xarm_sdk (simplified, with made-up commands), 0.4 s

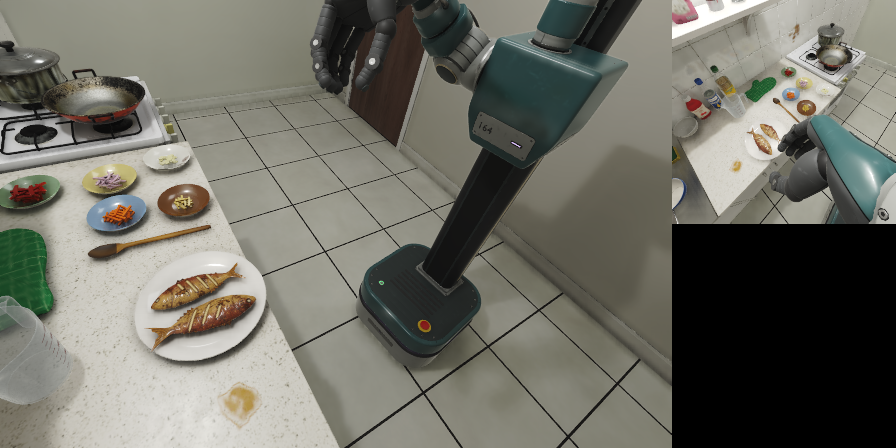R 553 -22 639, 45 40 -80, 33 -91 -27, 31, tips 16 24 124, 21 69 125, 4 71 125, -12 72 122, -28 74 109. Camera 809 250 783, -51 -49 -71, -77 62 12
arm.set_servo_cartesian([552.8, -22.3, 639.4, -161.2, -32.6, 9.5])
arm.set_gripper_position(274)
arm.move_thumb(15.6, 24.2, 123.6)
arm.move_index(20.9, 69.4, 125.1)
arm.move_middle(4.1, 71.0, 124.9)
arm.move_ring(-12.4, 72.2, 121.7)
arm.move_little(-27.6, 74.1, 109.2)

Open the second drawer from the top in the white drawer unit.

arm.set_servo_cartesian([565.1, -106.3, 610.8, -163.2, -27.4, 27.0])
arm.set_gripper_position(304)
arm.move_thumb(14.6, 22.3, 124.6)
arm.move_index(20.9, 71.4, 125.1)
arm.move_middle(4.1, 72.0, 124.8)
arm.move_ring(-12.5, 72.6, 121.8)
arm.move_little(-27.5, 73.9, 109.2)
